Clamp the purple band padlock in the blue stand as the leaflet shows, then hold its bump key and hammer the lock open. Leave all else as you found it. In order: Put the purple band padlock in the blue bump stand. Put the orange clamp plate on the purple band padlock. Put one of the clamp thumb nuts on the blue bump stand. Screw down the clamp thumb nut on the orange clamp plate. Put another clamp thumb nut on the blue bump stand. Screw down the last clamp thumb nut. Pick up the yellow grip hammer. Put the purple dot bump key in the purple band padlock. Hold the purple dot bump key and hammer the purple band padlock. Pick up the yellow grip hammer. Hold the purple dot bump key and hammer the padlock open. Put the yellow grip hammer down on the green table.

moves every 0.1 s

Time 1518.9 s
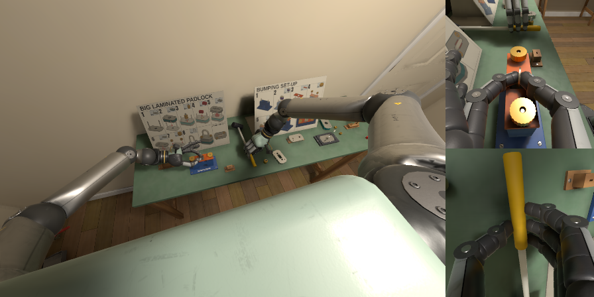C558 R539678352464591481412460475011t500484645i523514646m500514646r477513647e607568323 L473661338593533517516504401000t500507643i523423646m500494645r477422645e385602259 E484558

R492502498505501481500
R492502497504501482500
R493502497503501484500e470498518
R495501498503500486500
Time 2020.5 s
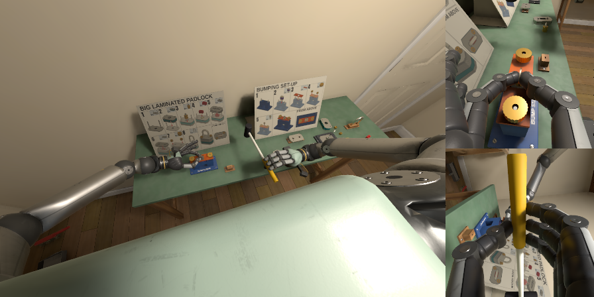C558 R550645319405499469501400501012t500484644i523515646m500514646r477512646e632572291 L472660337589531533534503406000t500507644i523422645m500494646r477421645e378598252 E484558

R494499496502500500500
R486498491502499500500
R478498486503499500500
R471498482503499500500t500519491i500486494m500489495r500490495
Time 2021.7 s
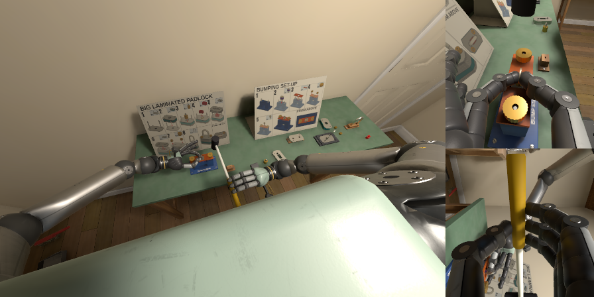C558 R509642295406497466507401491012t500483644i523514646m500513645r477512645e627581293 L472661337589531533534503406000t500507644i523422645m500494646r477421645e378598252 E484558

R470501486502500501500
R473503490
R478503493
R482503495
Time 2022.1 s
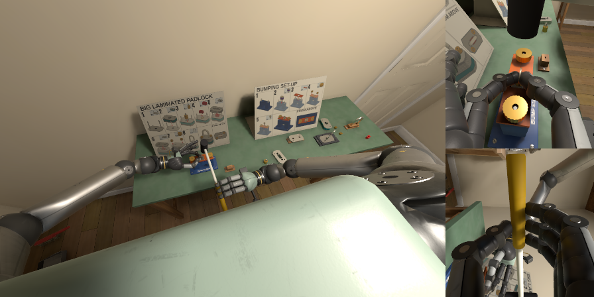C558 R498644291406497466507401490012t500483644i523514646m500513645r477512645e622589294 L472661337589531533534503406000t500507644i523422645m500494646r477421645e378598252 E484558

R488502496
hold
hold
hold
R500499499
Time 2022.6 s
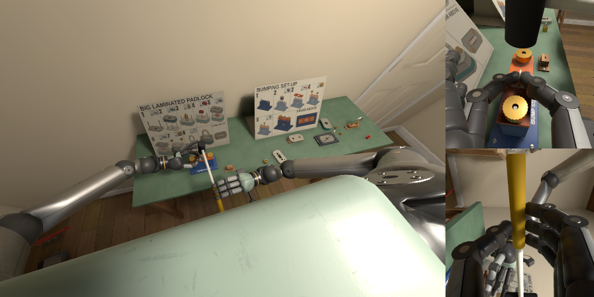C558 R496644291406497466507401490012t500483644i523514646m500513645r477512645e621591295 L472661337589531533534503406000t500507644i523422645m500494646r477421645e378598252 E484558

R500499499500500501500
R502499499499500505500
R504499498498499510500
hold
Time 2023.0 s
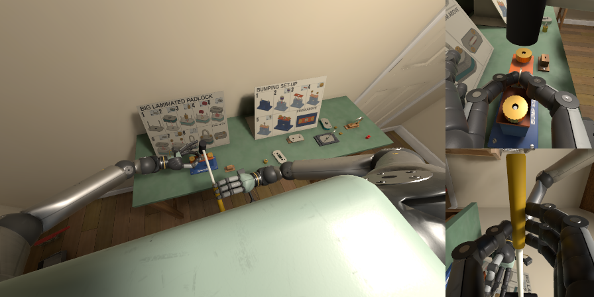C558 R497644290407489466514401492012t500483644i523514646m500513645r477512645e620593294 L472661337589531533534503406000t500507644i523422645m500494646r477421645e378598252 E484558

R500499499500500503500
hold
R500499498
hold
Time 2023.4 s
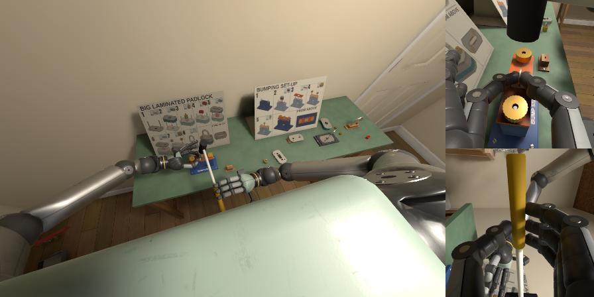C558 R497644290407487466517402493012t500483644i523514646m500513645r477512645e619594294 L472661337589531533534503406000t500507644i523422645m500494646r477421645e378598252 E484558

L499501499500503500500
L499503500500507500500
L499505501500509500500
L499506501500508501500
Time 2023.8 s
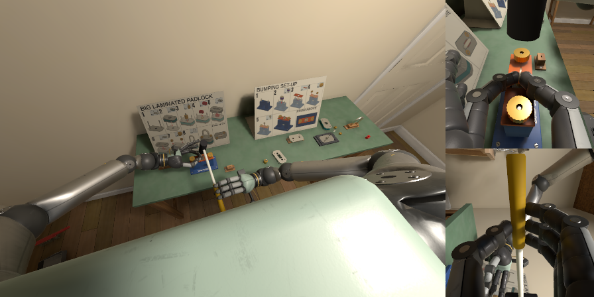C558 R497644291407487466517402493012t500483644i523514646m500513645r477512645e619594294 L472661338592530524524504403000t500507644i523422645m500494645r477421645e380597257 E484558

L499506500499505501500
hold
Ri500486494r500493497
hold
R499495499502500501500
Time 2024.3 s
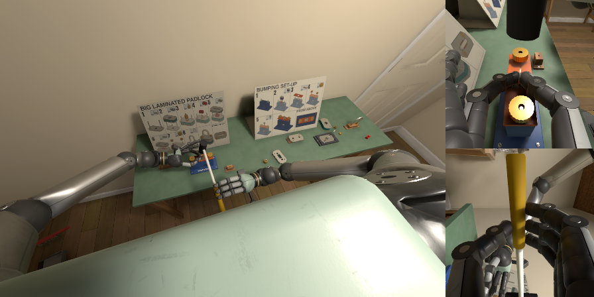C558 R497644291407487466517402493012t500483644i523514646m500513645r477512645e619594294 L472661338593530521521504402000t500507644i523422645m500494645r477421645e381596260 E484558

R498474495508501504500
R495450492515502507500
R487431493522503509500
R482432497522504508500
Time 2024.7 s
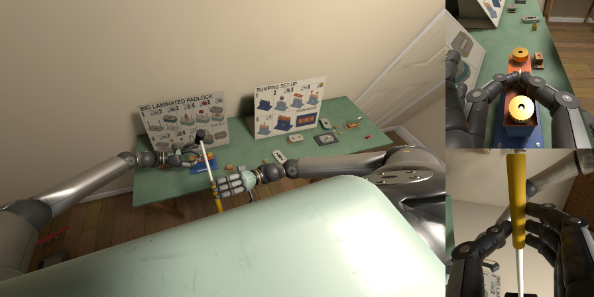C558 R494625289407486466525407473012t500483644i523514646m500513645r477512645e624587294 L472661338593530521521504402000t500507644i523422645m500494645r477421645e381596260 E484558

R492485498505501502500
R506546499486497496500e488519502
R513578505475496492500e479532502
R514586511473495491500
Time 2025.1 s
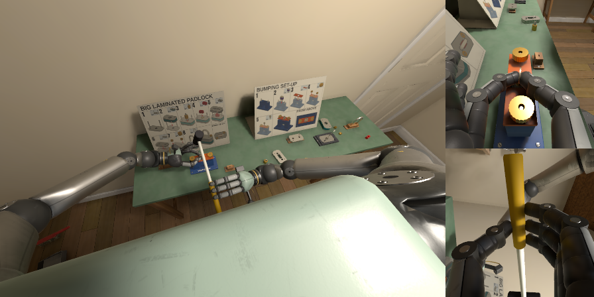C558 R495636289407485466521404484012t500483644i523513645m500513645r477512645e621592295 L472661338593530521521504402000t500507644i523422645m500494645r477421645e381596260 E484558

R513587513473495491500
R512564510480496493500
R511499501500500499500i500490495r500489496
R509438493519504505500i500496498r500481493
